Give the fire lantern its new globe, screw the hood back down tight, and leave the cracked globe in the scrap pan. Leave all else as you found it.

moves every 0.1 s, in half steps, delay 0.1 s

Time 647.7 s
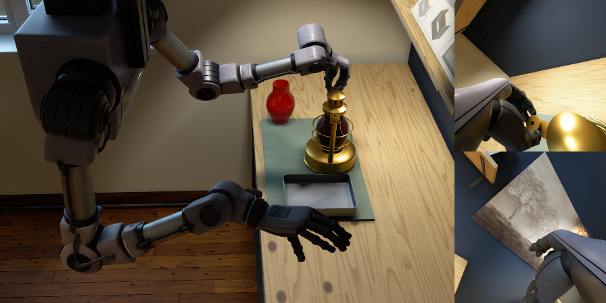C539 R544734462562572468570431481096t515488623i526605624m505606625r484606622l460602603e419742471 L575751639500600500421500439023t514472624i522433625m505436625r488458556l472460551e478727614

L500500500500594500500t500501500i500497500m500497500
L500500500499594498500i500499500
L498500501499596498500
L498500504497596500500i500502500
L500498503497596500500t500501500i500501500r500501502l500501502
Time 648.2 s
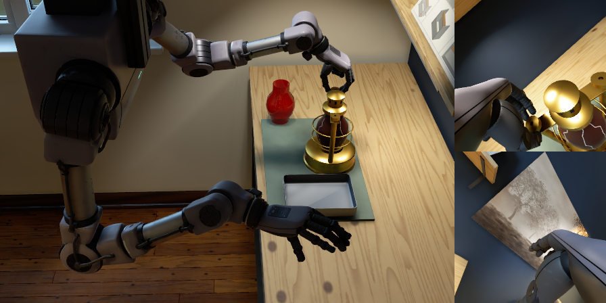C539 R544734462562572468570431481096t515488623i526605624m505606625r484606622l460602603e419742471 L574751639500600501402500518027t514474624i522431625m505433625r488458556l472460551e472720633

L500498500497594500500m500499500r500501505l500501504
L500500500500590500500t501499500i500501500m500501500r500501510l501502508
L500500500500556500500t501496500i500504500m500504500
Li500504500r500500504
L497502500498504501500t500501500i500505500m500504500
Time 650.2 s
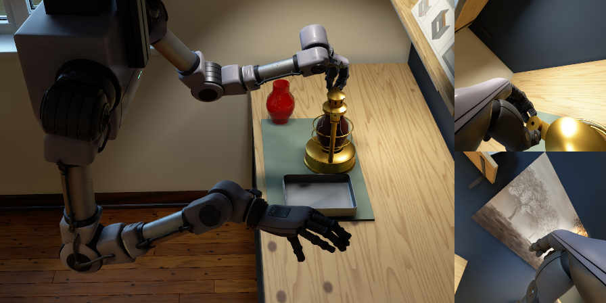C539 R544734462561572468570431481096t515488623i526605624m505606625r484606622l460602603e419742471 L575751640500600499431500428020t514471624i522436625m505437625r488458557l473461552e480727613

Lt503491498i500504499m500503499
L501498502t501497500i500501500m500501500
L501500502500508500500t499500500i500499500m500499500r500501501l500501501
L502502499500538500500t500501500
L502502499500568500500i500499500m500499500
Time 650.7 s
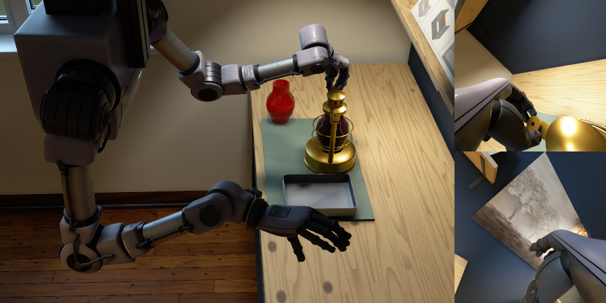C539 R544734462562572468570431481096t515488623i526605624m505606625r484606622l460602603e419742471 L575750639500600500427500431022t514473624i522435625m505436625r488458557l473461552e480727613

L498502501500586500500t500501500i500499500m500499500
L498500501500592500500t500502500i500498500m500498500
L497498500499594498500
L500498500497594500500t500501499
L498500501497596500500i500499500m500498500r500501502l500500502
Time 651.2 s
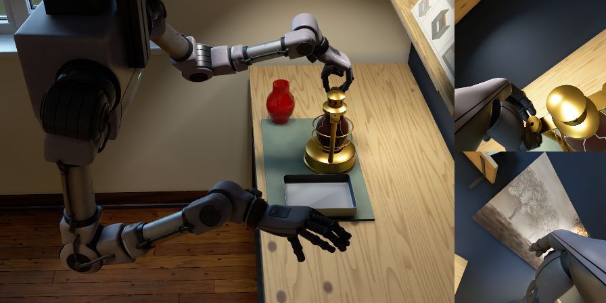C539 R544734462562572468570431481096t515488623i526605624m505606625r484606622l460602603e419742471 L575751639500600501400500502027t514475624i522433625m505434625r488459557l473461552e472722630

L498500501497596500500t501500500m500498500r500501505l500501504
L498500501497594500500i500499500m500498500r500501506l500501505
L500500500497586500500i500501500m500502500r500500507l500501505
L500498500499556498500t500496500i500504500m500505500
Lr500500502
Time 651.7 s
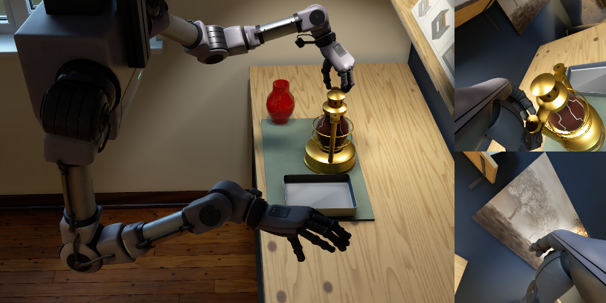C539 R544734462562572468570431481096t515488623i526605624m505606625r484606622l460602603e419742471 L575751640500600500432500573027t515475624i522432625m505433625r489460565l473463558e482711636

L497502500t500496500i500505500m500505500
L500502500500502503500t500499500i500500499m500501500
L500500500t501497499i500502499m500502499
L498498501500492500500t501492498i500504499m500504498r500500497l500500498
L498498501500452500500t501488497i499507499m500505498
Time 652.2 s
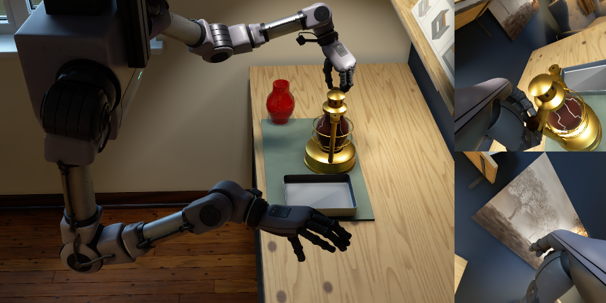C539 R544734462562572468570431481096t515488623i526605624m505606625r484606622l460602603e419742471 L575751640500600500435500576022t515472624i522435625m505437625r489460566l473463559e485709635

L500498500500412500500r500500497l500500497
L499498498500388500500t502489497i499507498m500506498r500500497
L500498497500384500500l500500498
L502498499499382498500r500500497l500500498
L502498499502380499500r500499497l500500498
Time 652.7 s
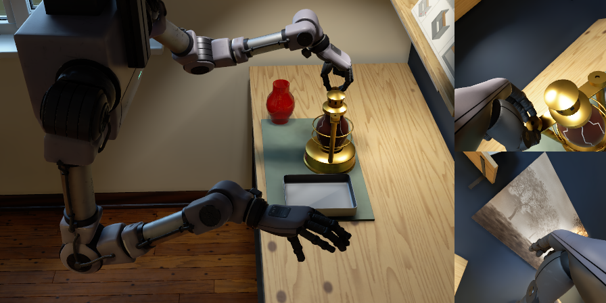C539 R544734462561572468570431481096t515488623i526605624m505606625r484606622l460602603e419742471 L575751640499600499400499504019t514471624i522435625m505437625r489460561l473463555e473718634

L502498499502380499500
L504496499503388500500r500499498l500499498
L503496498503426500500
hold
Lt502488497r500499499l500499499
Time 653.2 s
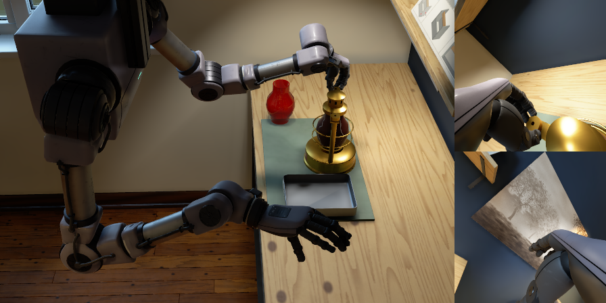C539 R544734462562572468570431481096t515488623i526605624m505606625r484606622l460602603e419742471 L575750639500600499430500428019t515471624i522436625m505438625r488458557l473462552e480727613

hold
L500500500500500500500
Lr500499499l500499499
L500492500t502485496i499508498m500506498
L500478500t502484496i499509498
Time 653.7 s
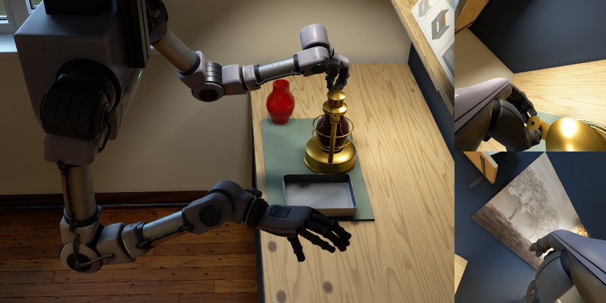C539 R544734462562572468570431481096t515488623i526605624m505606625r484606622l460602603e419742471 L575750639500600500431500428019t515471624i522436625m505438625r488457556l472460551e480727612

L491470504m500507497
R500500500 L470478510i499510497
L446498518500502500500
L425522523500504500500
L419546525498504501500
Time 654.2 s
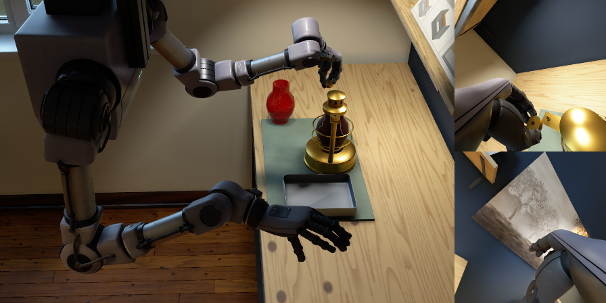C539 R544734462562572468570431481096t515488623i526605624m505606625r484606622l460602603e419742471 L567746642500600500430500429019t515471624i522436625m505438625r488457555l472460551e475727618

L425570523498504501500
L441590521500504500500
L459602515500504500500
L472606513500504500500
L482610509
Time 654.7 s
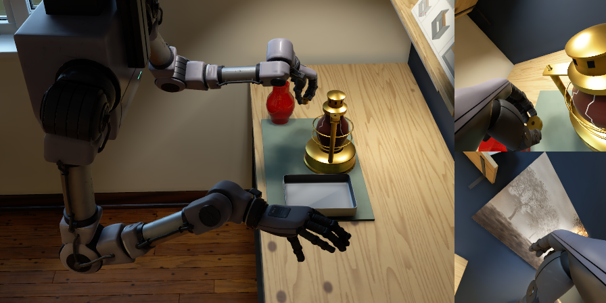C539 R544734462561572468570431481096t515488623i526605624m505606625r484606622l460602603e419742471 L552767647500600500427500431019t515471624i522436625m505438625r488457555l472460551e453729628

L490610507500502500500
L498608504
L502592503499502498500
L503576500
L503560500502502499500
